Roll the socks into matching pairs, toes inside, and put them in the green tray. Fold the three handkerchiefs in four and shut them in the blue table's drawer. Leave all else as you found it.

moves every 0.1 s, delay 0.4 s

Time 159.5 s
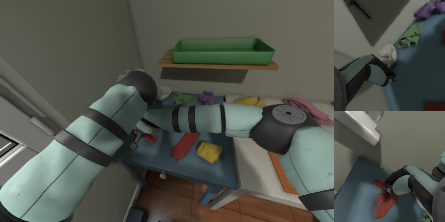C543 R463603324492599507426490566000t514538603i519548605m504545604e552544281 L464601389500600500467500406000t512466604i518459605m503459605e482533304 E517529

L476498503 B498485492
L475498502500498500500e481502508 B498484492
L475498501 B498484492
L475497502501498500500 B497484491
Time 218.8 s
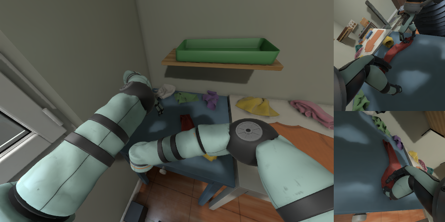C543 R495626311506600505574492567024t513524604i518559605m503561604e540551280 L478604360500600500409500542053t513493605i518428606m503428605e480541307 E517529

Rt500501500i500501500m500501502
hold
R501502500500500500500t500503500i500499500m500499501
R502502500501500499500t500504499i500497499m500499500
R502502500t501510498i500493499m500497500
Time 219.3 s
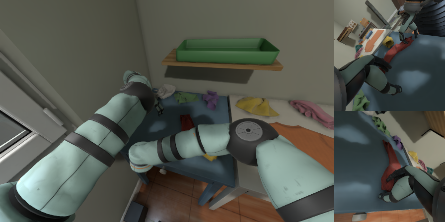C543 R495626311506600505574492567035t513516605i518564606m503562605e541551280 L478604360500600500409500542053t513493605i518428606m503428605e480541307 E517529

R502502500501500499500t501518495i500488497m500495499
R502502500t502523492i499485496m500493498
R502501500501500500500t502521492i499484495m501492498
R502501500501499499500t499489504i500505502m500503502
R502501500501499499500t498486506i501507503m500503503
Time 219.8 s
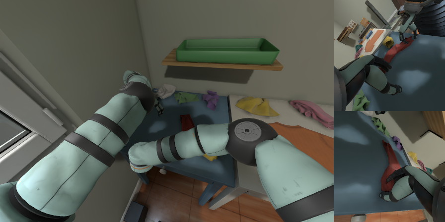C543 R496626312508600506574490567024t513523604i518560605m503559604e540551280 L478604360500600500409500542053t513493605i518428606m503428605e480541307 E517529

R501500499501500499500t500499502i500499501m500501502
R502501500501501499500t502518492i500488496m500495499
R503501501501500499500t503528486i499481492m500491497
R502501500502500499500t503523488i499484493
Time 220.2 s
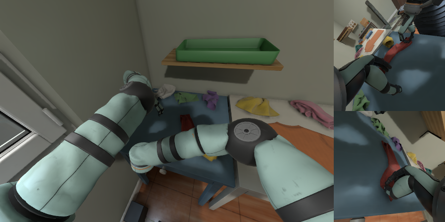C543 R497626312509599508573488567002t514537600i517550603m504553602e540551280 L478604360500600500409500542053t513493605i518428606m503428605e480541306 E517529

R501500499502500499500t502518491
R500500498502500498500
Rt503518490i501485494m501495499
R501500499501500498500t503519490i501484494
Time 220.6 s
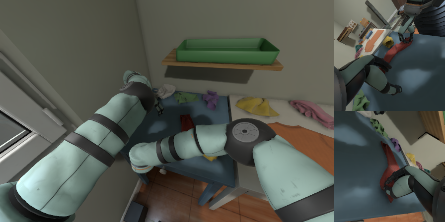C543 R497626313511599509573486567000t514538600i517549603m503549602e539551279 L478604360500600500409500542053t513493605i518428606m503428605e480541306 E517529

R502500500502500498500m501494499e501507499
Ri497485493
R501501499502500499500t503519489i496485493m500493498
R501501499502500498500t503520489i497484493
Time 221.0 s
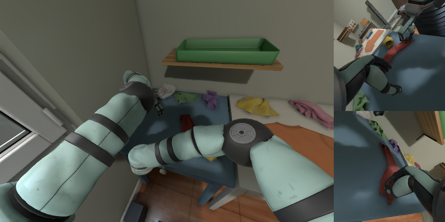C543 R498626313513598512573482566000t513539601i518549603m503549602e537550279 L478604360500600500409500542053t513493605i518428606m503428605e480541307 E517529

Re499506500
R501501499501500499500m501493498
R502501499i502483492
hold
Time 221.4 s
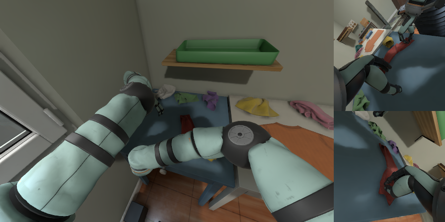C543 R498627313516598514572479566000t512539601i517548604m503548602e537552279 L478604360500600500409500542053t513493605i518428606m503428605e480542307 E517529

Rt505521489m501493498
hold
R501500499
R501499501500500501500i502482492
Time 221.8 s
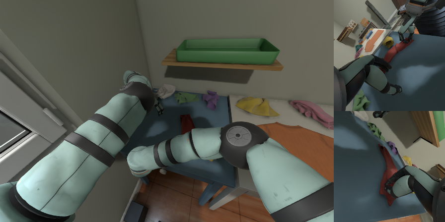C543 R498626314517597515572477565000t511539601i514548604m502548603e537552279 L478604360500600500409500542053t513493605i518428606m503428605e480541307 E517529

R502497503499500502500
R502494504498500502500t505521488
R501493504498500502500t504522488m501492497
R501493503499500502500i498482491
R501494501499499502500t503518491i498484493m501493497
R501495499498500502500t502514494i498487495m501494498
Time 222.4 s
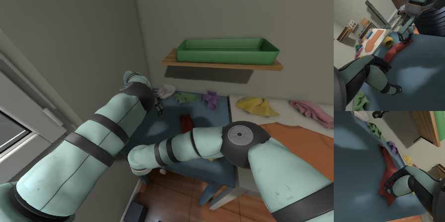C543 R498625314515598514573479566000t513539601i518548605m503548604e538552279 L478604360500600500409500542053t513493605i518428606m503428605e480541307 E517529

R501496499498500502500t502512494i498488495m501495498
R500497499499500502500t501505498i499493497m500498499
R500498498499500502500t500493501i500500499m500502500
R500497498498500502500t500486503i500506501m500507501e502497500
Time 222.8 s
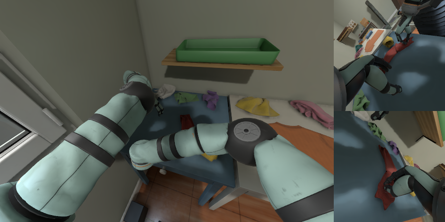C543 R498623316513599511573483567000t513539602i518548605m503548604e540550280 L478604360500600500409500542053t513493605i518428606m503428605e480541306 E517529

Ri500505501m500505501e501495500
R501496499499500502500t500486502i500509501m500508501
R501496499498499502500t500495500i500503500m500503500e504496501
R502494499498496502500t500493500i500507500m500506500e505492501
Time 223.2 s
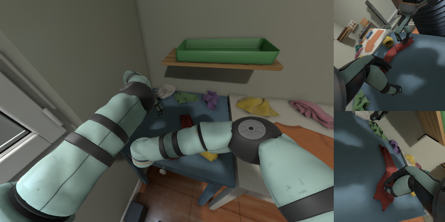C543 R498623315510599509573487567000t513536602i518548605m503549604e542549280 L478604360500600500409500542053t513493605i518428606m503428605e480541306 E517529

R501493498498493502500t500499500i500501500m500501500e508491501
R501491498498490502500t500494500i500506500m500506500e511487501
R502490498498487502500t500498500i500502500m500502500e513487502
R502490498498485502500t500493500i500507500m500507500
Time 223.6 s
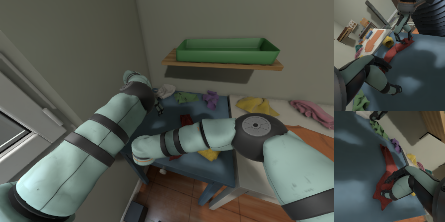C543 R498622315507600507573490568020t513523605i518555606m503556605e542548280 L478604360500600500409500542053t513493605i518428606m503428605e480541306 E517529

R502490499497483502500t500498500i500502500m500502500
R502490499497482502500t500493500i500506500m500507500
R502491498498481501500t500498500i500502500m500502500
R502493498499482501500t500494500i500506500m500506500e517491499
